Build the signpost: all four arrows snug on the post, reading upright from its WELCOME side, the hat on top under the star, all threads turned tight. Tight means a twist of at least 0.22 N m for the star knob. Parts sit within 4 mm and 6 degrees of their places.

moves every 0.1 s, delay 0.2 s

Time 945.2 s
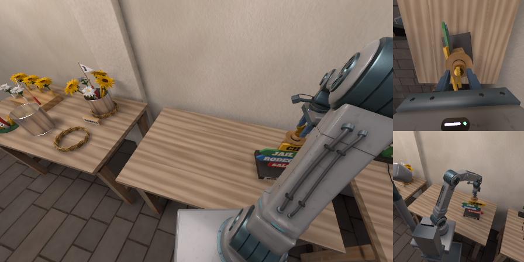C548 R608621358500600499519501598040e561524295

R497464496502500499500
R493458491504500498500
R484463480507500494500
R476474470510500491500
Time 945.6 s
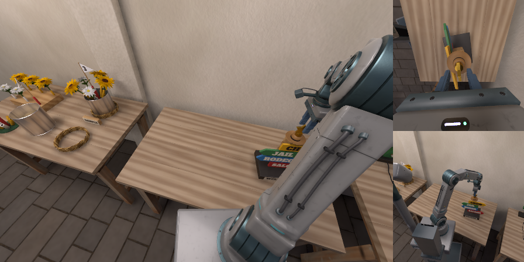C548 R608613358501600500519500598040e559522292

R471483464513499490500
R472486465513499491500
R478490471510500493500
R484493480507500495500
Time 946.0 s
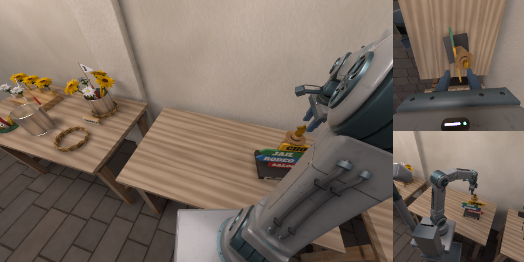C548 R600601348511598513518485597040e543516274

R491497490504500497500
hold
R500500500
hold
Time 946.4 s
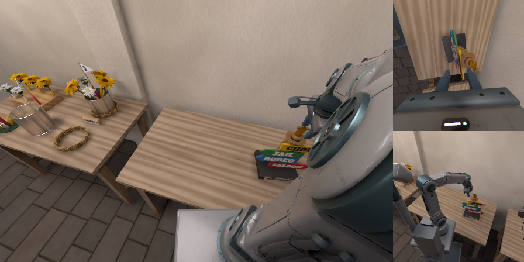C548 R593598339519595525515472595040e530515259

hold
hold
hold
R500500501
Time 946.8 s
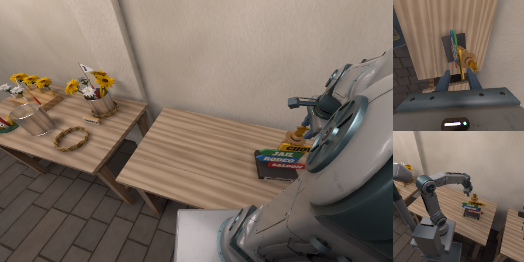C548 R593598339519595525515472595040e530515259

hold
hold
hold
hold
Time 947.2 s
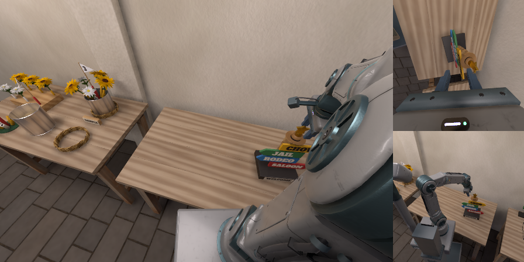C548 R593598339519595525516472595040e530515259

hold
hold
hold
hold
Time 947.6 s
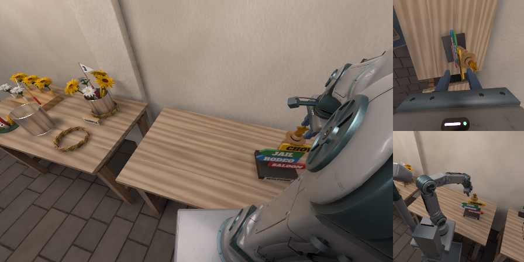C548 R593598339519595525515472595040e530515259

done
